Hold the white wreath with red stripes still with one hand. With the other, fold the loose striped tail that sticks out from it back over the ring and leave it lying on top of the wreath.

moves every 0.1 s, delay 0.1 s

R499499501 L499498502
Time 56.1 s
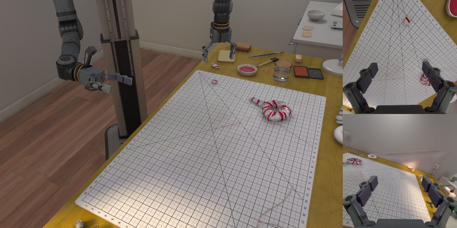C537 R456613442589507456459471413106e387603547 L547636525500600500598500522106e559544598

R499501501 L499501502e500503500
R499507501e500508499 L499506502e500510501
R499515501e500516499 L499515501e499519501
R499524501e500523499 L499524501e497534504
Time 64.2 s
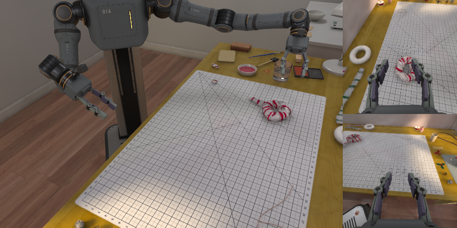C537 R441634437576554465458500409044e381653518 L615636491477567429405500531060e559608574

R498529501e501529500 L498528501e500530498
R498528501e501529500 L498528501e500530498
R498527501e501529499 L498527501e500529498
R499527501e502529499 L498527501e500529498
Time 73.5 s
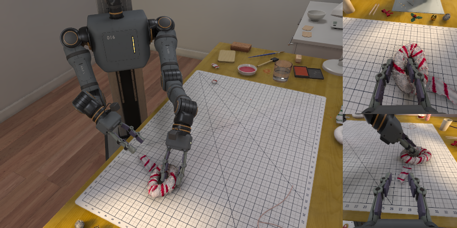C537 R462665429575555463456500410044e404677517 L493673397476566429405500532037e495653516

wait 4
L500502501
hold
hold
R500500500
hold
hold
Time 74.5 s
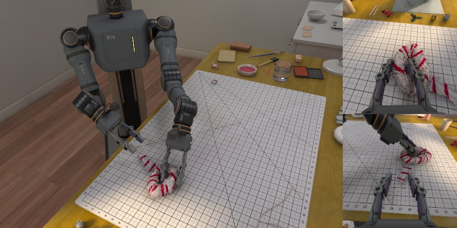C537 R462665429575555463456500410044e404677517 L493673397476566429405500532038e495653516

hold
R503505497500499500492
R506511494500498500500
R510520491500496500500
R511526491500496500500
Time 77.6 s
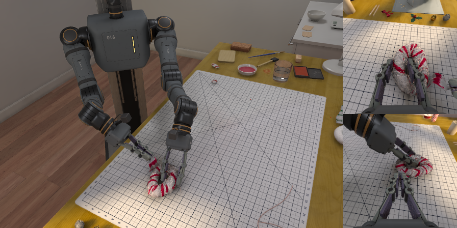C537 R474666415577557472465500406003e407663504 L493673397476566429405500532038e495653516

R508500486
R504500493
hold
hold
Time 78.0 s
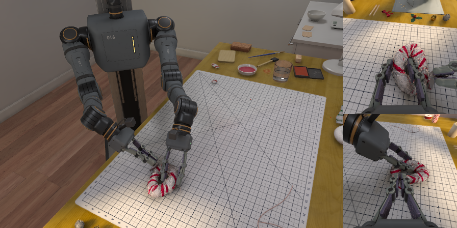C537 R477665410577558473467500406003e408655499 L493673397476566429405500532038e495653516

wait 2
R501499499
R502499498
R503499497
R503500497
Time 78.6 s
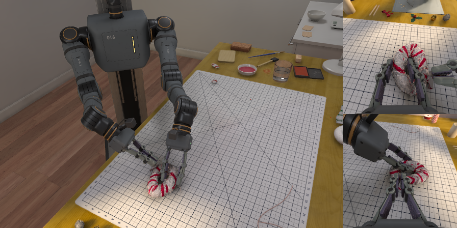C537 R478665409577557473467500406003e408654499 L493673397476566429405500532038e495653516

R502500497
R501499498500500500510
hold
R500498500
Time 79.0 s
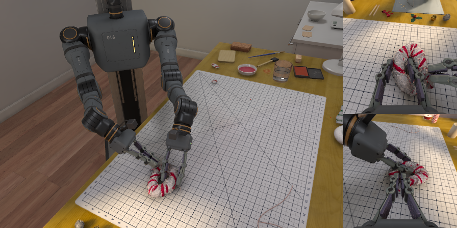C537 R479666408577558473467500406006e408653498 L493673397476566429405500532038e495653516

hold
hold
R501496498
R503491495
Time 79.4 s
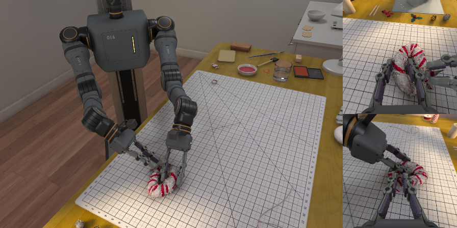C537 R479665408577558473467500406013e408652498 L493673397476566429405500532038e495653516

R501483497
R498476502499501500505
R492469510
R487465515499501500512
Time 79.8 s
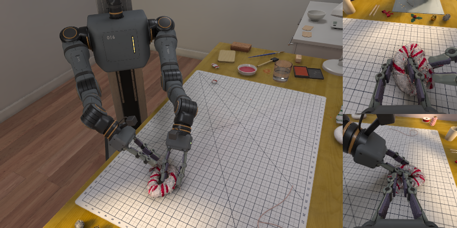C537 R479660407577558473467500406013e408649496 L493673397476566429405500532038e495653516

R478466518
R470471519500500500540
R469479516501500500540
R473486513501500500539
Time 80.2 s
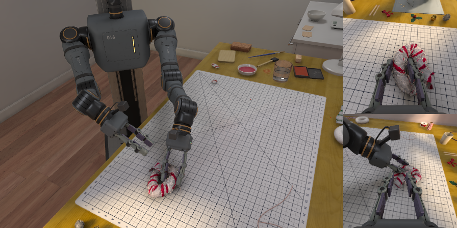C537 R471649412577557471466499406042e406654498 L493673397476566429405500532038e495653516

R482492508
hold
hold
hold
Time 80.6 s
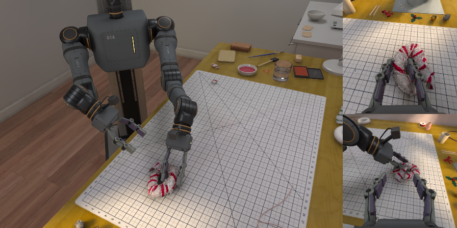C537 R466648414577557472466500406070e404656498 L493673397476566429405500532038e495653516

hold
R500499501 L502494502
L506486504
L518480509
L530477516
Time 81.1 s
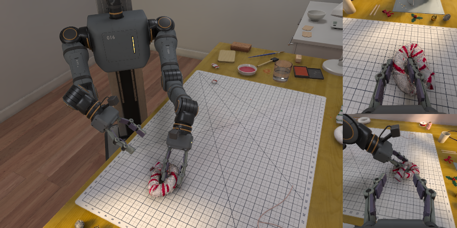C537 R466648414577558472466500406070e404656498 L495671397476566429405500532038e496653516

L544483523
L554489528
L561493531
L563495533
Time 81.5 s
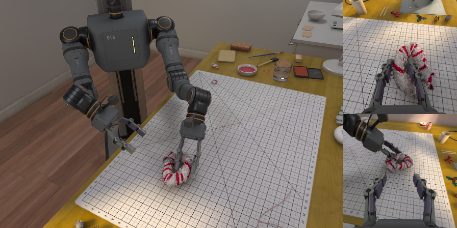C537 R466648414577558472466500406070e404656498 L510667405476566429405500532038e505656520

L564496534501500499500
L564498535
L564499536
L564499537
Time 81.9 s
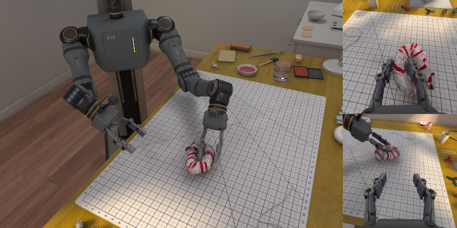C537 R466648414577558472466500406070e404656498 L527666414477567429405500532038e515658525

L563498537500500500500
L562498538
L561498540
L559499541
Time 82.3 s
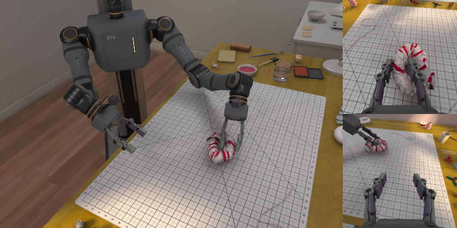C537 R466648414577558472466500406070e404656498 L547666426476567429405500532038e528659534

L558498542
L557499544
L557498545
L556498546
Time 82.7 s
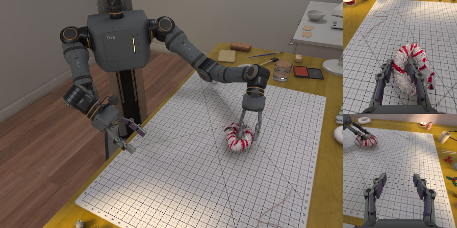C537 R466648414577558472466500406070e404656498 L565666439476567429405500532038e539657544

L555498547
L554498549
L553498549
L552498550
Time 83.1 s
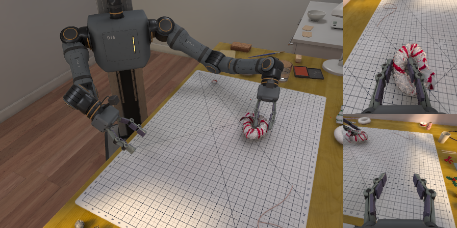C537 R466648414577558472466500406070e403656498 L585666456476567429405500532038e550651558

L551498550
L550498551
L549499550
L547501549
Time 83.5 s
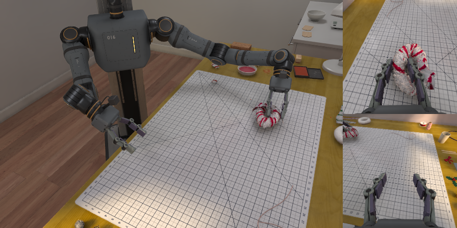C537 R466648414577558472466500406070e403656498 L599666469476567429405500532038e554646564

L540507542
L530513534
L518519522
L509520512
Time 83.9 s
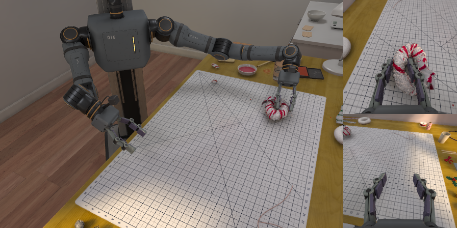C537 R466648414577558472466500406070e403656498 L611669482476566429405500532038e557641567

L502514505
L499508502
hold
hold
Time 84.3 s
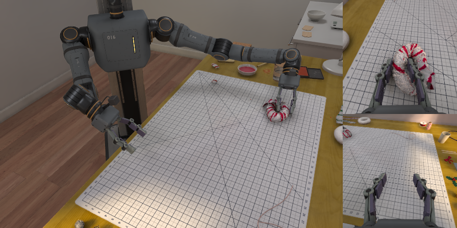C537 R466648414577558472466500406070e403656498 L613673484476567429405500532038e557641567

hold
hold
hold
L496499501
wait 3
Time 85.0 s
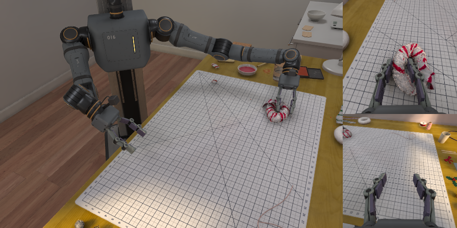C537 R466648414577558472466500406070e403656498 L613673484477567429405500531038e557641567

hold
L498499501500500500520
L499500501
L500500500
L501499501
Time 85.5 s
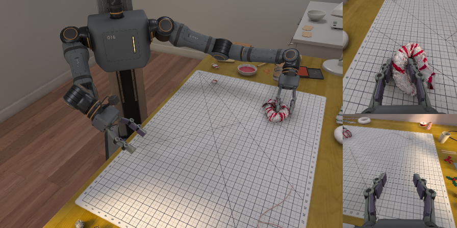C537 R466648414577558472466500406070e403656498 L612674484476567429405500531046e557641567

L501491504
L502482508
L504473512500499500500
L506465515500497500500
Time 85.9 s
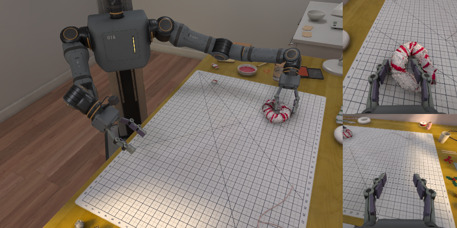C537 R466648414577558472466500406070e403656498 L613671484476567429405500531058e557640567

L508458518500493500500
L508451520500490500500
L507447522500488500500
L505446522499487500532
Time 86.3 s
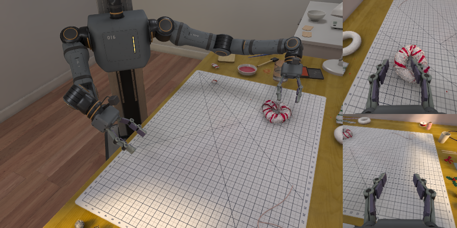C537 R467648414577558472466500406070e403656498 L616661489481567428403500526058e559637573

L502454519499489500500
L500464515500492500500
L498477509500495500500
hold
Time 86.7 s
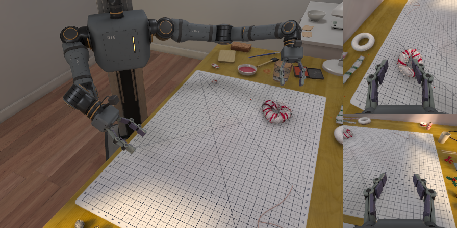C537 R466648414577558472466500406070e403656498 L618646495490567426401500513067e561628585

hold
hold
hold
hold
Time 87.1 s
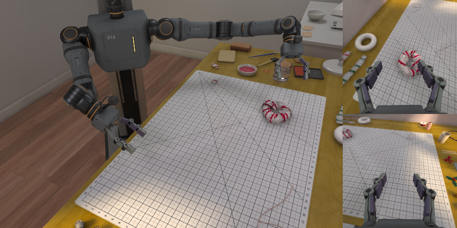C537 R466648414577558472466500406070e403656498 L618643496492567426401500511090e562625588

hold
hold
hold
hold
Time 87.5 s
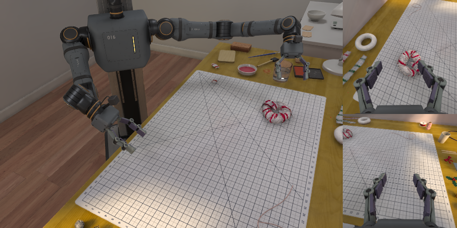C537 R466648414577558472466500406070e403656498 L618643496492567426401500511090e562625588

hold
hold
hold
hold
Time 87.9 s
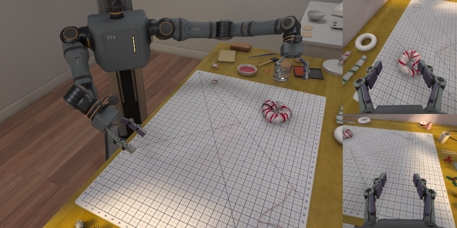C537 R466648414577558472466500406070e403656498 L618643496492567426401500511090e562625588

done
